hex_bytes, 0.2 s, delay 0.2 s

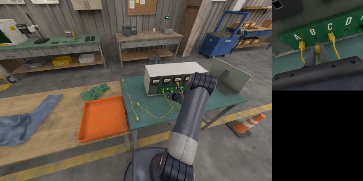R 341 687 644, -11 58 81, 99 0 13, 15. Base. Head 0 45. Camera 760, 0 70 71, 100 0 0

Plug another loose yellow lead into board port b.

8287FE8378008197FDFFF800800800800800
